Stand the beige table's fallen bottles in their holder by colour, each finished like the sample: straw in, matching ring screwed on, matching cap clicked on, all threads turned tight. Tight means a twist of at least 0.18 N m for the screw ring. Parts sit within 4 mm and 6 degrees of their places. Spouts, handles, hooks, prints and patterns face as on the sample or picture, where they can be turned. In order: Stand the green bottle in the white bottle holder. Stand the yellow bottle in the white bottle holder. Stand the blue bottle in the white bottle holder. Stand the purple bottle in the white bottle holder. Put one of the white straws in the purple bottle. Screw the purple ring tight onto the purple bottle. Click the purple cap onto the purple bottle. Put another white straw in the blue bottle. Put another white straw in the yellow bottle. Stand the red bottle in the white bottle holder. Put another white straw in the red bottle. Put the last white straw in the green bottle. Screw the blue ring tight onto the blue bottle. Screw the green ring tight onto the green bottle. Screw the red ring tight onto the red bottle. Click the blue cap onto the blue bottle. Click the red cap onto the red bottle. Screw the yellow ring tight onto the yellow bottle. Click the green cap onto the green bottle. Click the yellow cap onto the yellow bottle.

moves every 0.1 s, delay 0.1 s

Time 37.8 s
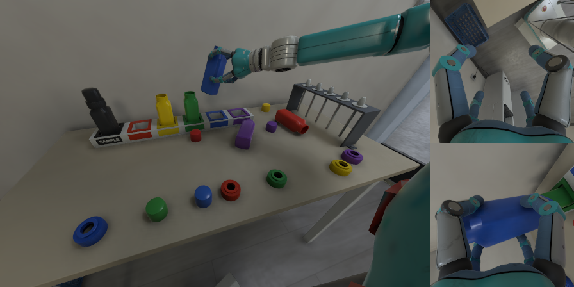C538 R503523389422526557460550423074t500455623i543500623m500543623r458500623e606492323 L396499236500600500581500559100t500557623i557500623m500443623r443500623e378438166 E464538

R500508505504520493500i469503491m501469491r530503491e488525496
R499509505502520493500i469503491m501469491r530503491
R499515503500520492500i469503491m501469491r530503491
R499518502500520491500i469503491m501469491r530503491
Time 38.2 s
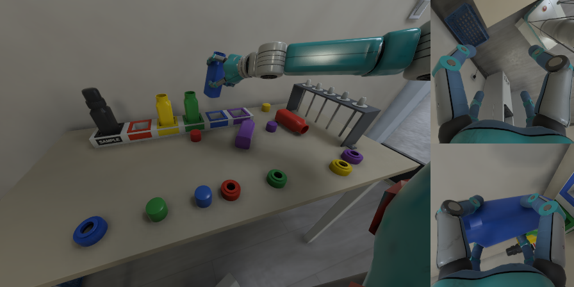C538 R503528391442530576447557437074t500455623i543500623m500543623r458500623e601500322 L396499236500600500581500558100t500557623i557500623m500443623r443500623e378438166 E464538

R499522501499520490500i469503491m501469491r530503491
R499524500497519490500i469503491m501469491r530503491
R499521499497513493500i469503491m501469491r530503491
R499516499499507496500i469503491m501469491r530503491
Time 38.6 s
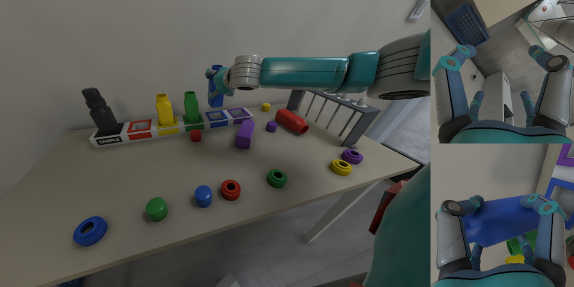C538 R503539392471540587441564451074t500455623i543500623m500543623r458500623e587511323 L396499236500600500581500559100t500557623i557500623m500443623r443500623e378438166 E464538

R500509499500503499500i469504491m501469491r530504491
R501502500500501500500i469504491m501469491r530504491
Ri469504491m502469491r530504491
Ri469504491m502469491r530504491
Ri469504491m502469491r530504491
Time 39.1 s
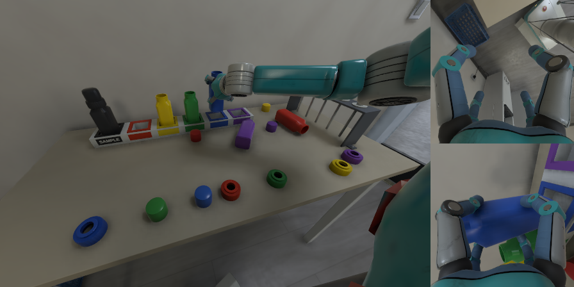C538 R503542392474540588440565453074t500455623i543500623m500543623r458500623e585512322 L396499236500600500581500559100t500557623i557500623m500443623r443500623e378438166 E464538

Ri469504491m502469491r530504491
Ri469504491m502469491r530504491
Ri469504491m502469491r530504491
R501499499i469504491m502469491r530504491
R501506499500500499500i469504491m502469491r530504491
R501514500i469504491m502469491r530504491
R500520500500500499500i469504491m502469491r530504491
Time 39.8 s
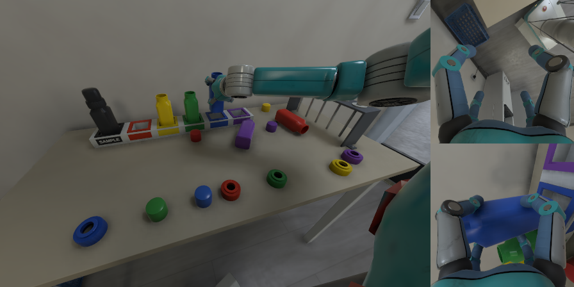C538 R504545392474540588441565453074t500455623i543500623m500543623r458500623e585513321 L396499236500600500581500559100t500557623i557500623m500443623r443500623e378438166 E464538

R500522499t500519496i469504491m502469491r530504491
R501522499i469504491m502469491r530504491
R501520499i469504491m502469491r530504491
R500516499i469504491m502469491r530504491
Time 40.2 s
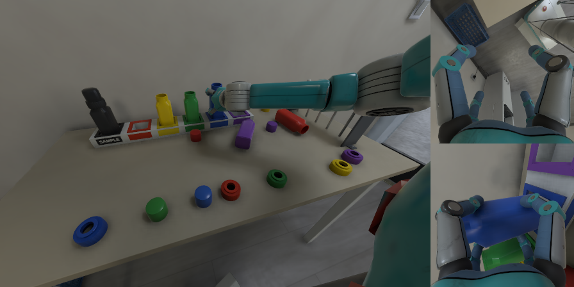C538 R504555392475541588441566453074t500455623i543500623m500543623r458500623e583517319 L396499236500600500581500558100t500557623i557500623m500443623r443500623e378438166 E464538

R500512499i469504491m502469491r530504491
R501506499i469504491m502469491r530504491
Ri469504491m502469491r530504491
Ri469504491m502469491r529504491
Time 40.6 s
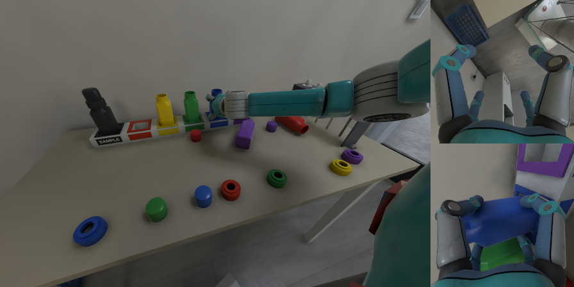C538 R504559392475540588441566453074t500455623i543500623m500543623r458500623e582519318 L396499236500600500581500559100t500557623i557500623m500443623r443500623e378438166 E464538

Ri469504491m502469491r529504491
Rt500514498i476503495m502476495r523503495
Rt500505499i492501499m501492499r508501499
Rt500499500i501500500m500501500r499500500
Rt500498500i502500500m500502500r498500500
Rt500497500i503500500m500503500r497500500
Rt500496500i504500500m500504500r497500500
R500499500t500496500i504500500m500505500r495500500
hold
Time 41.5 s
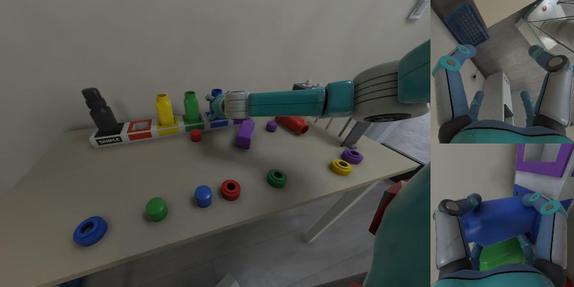C538 R504559391475541588441565453084t500451623i548500623m500548623r454500623e582519318 L396499236500600500581500559100t500557623i557500623m500443623r443500623e378438166 E464538

R500497499499500500500t500497500i504500500m500504500r495500500
R502491493496500499500m500503500r496500500
R505484487492501498500
R508476479487501496500
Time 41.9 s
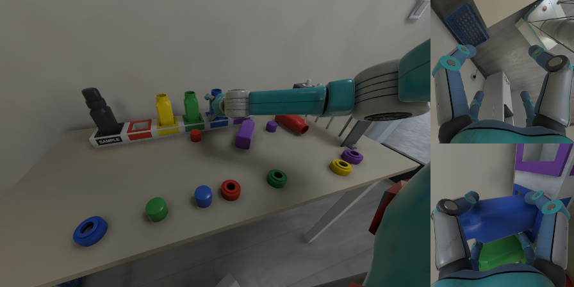C538 R504558390475543587441564451090t500448623i551500623m500551623r449500623e583518318 L396499236500600500581500559100t500557623i557500623m500443623r443500623e378438166 E464538

R510471473481501496500i501500500
R513476476477502499500
R516485481474505502500t500499500i502500500m500501500r499500500
R519492487472508503500
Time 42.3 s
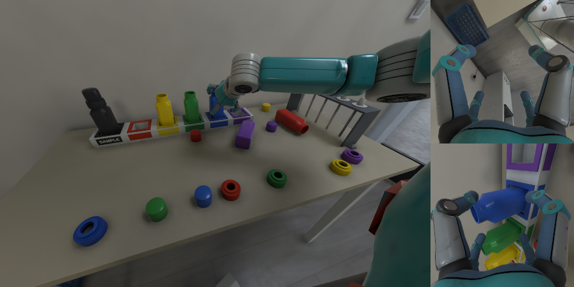C538 R508548380479565573443552437092t500447623i552500623m500552623r448500623e589509323 L396499236500600500581500559100t500557623i557500623m500443623r443500623e378438166 E464538

R520496491471509504500i501500500r499500500
R521498492471511504500m500501500r499500500
R521500493471512503500
R521500493471512502500
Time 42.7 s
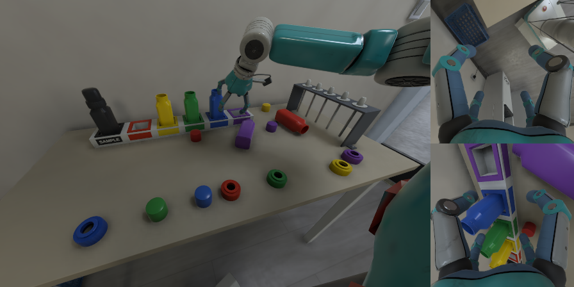C538 R517547375483589542432520430093t500446623i553500623m500553623r447500623e593503325 L396499236500600500581500558100t500557623i557500623m500443623r443500623e378438166 E464538

R521501493471513500500
R521502493471514498500
R519505493473513498500
R518511493476512497500
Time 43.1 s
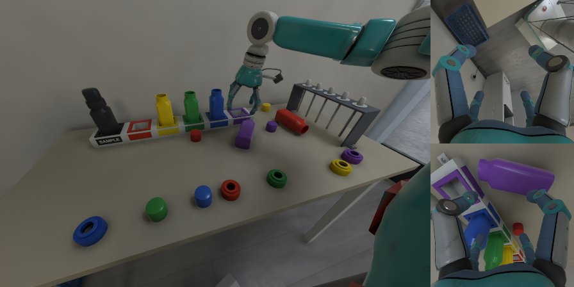C538 R526548371487599504419492442094t500446623i553500623m500553623r447500623e591500327 L396499236500600500581500559100t500557623i557500623m500443623r443500623e378438166 E464538

R516516494479510496500
R510518496486506497500
R505516498494502498500
R502509499
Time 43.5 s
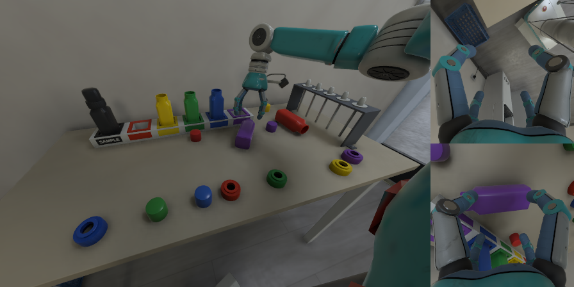C538 R532554368490596475411480459094t500446623i553500623m500553623r447500623e587501328 L396499236500600500581500559100t500557623i557500623m500443623r443500623e378438166 E464538

hold
hold
hold
R502509501500501500500
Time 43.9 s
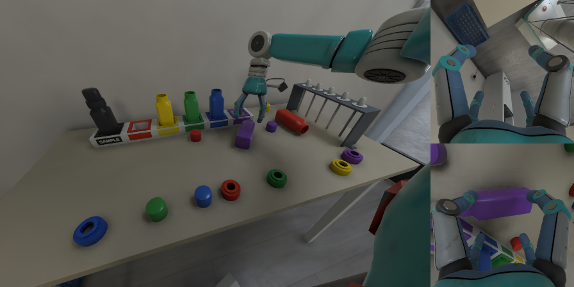C538 R533557368491596474411481459094t500446623i553500623m500553623r447500623e586502328 L396499236500600500581500559100t500557623i557500623m500443623r443500623e378438166 E464538

R504519502
R503524501500501500500
R501524500t500505500i496500500m500496500r504500500
R500522500t500506500i495500500m500495500r505500500
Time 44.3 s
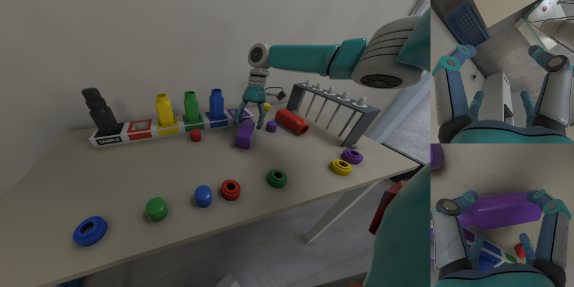C538 R534567369491596474410480461093t500447623i553500623m500553623r447500623e584506327 L396499236500600500581500558100t500557623i557500623m500443623r443500623e378438166 E464538

R500518500t500505500i495500500r505500500
R501510500i496500500m500496500r504500500
Rt500501500
Rt500497500r502500500
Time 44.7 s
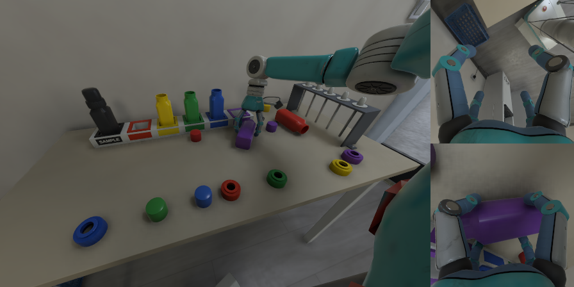C538 R534572369491596474410480461083t500452623i548500623m500548623r452500623e582507326 L396499236500600500581500558100t500557623i557500623m500443623r443500623e378438166 E464538

Rt500503500i491500500m500491500r510500500
Rt500502500i497500500m500497500r503500500
Rt500511500i499500500m500499500r505500500
Rt500506500i490500499m500491499r509500499
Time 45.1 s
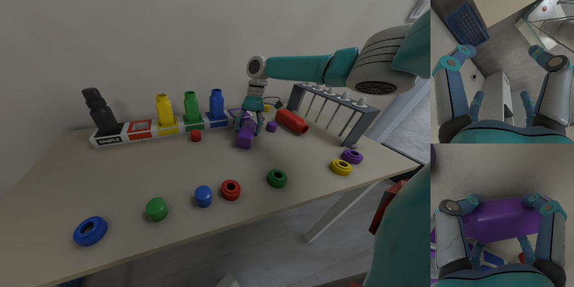C538 R534572369491596474410481461080t500452623i546500623m500546623r456500623e582507326 L396499236500600500581500559100t500557623i557500623m500443623r443500623e378438166 E464538

Rt500513498i477500496m500477496r521500496
Rt500520496i467500491m500465491r533500491
Rt500521496
Rm500468491
Rt500520496
hold
Ri469501491r530501491
R500497499
R500489499
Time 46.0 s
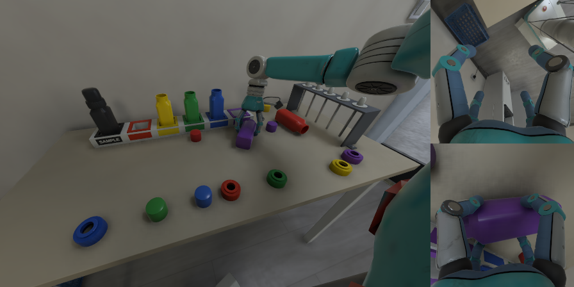C538 R534572369491596474410481461075t500455623i543500623m500543623r458500623e582507326 L396499236500600500581500559100t500557623i557500623m500443623r443500623e378438166 E464538

R500478499501500500500
R500463499505499501500
R501454499509497503500
R501459501517494504500
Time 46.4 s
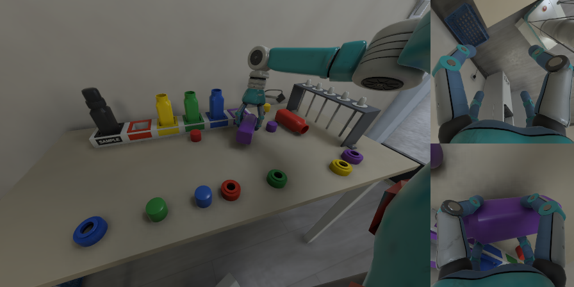C538 R533563369490597477410481460075t500455623i543500623m500543623r458500623e586505327 L396499236500600500581500559100t500557623i557500623m500443623r443500623e378438166 E464538

R500469504524492505500
R499478509528490504500
R498483514529490504500
R497487517529491503500i469501491r530501491
